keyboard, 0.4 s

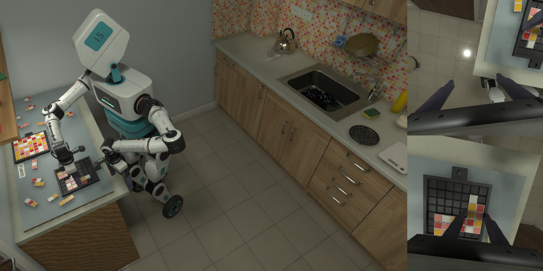R -661 1207 837, 0 100 0, 54 0 -84, 57. L -410 1150 800, 0 100 0, -78 0 63, 128. Base. Camera 1256, 1 72 70, 100 -1 0

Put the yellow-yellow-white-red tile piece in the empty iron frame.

R> a63 r16 e10 z6
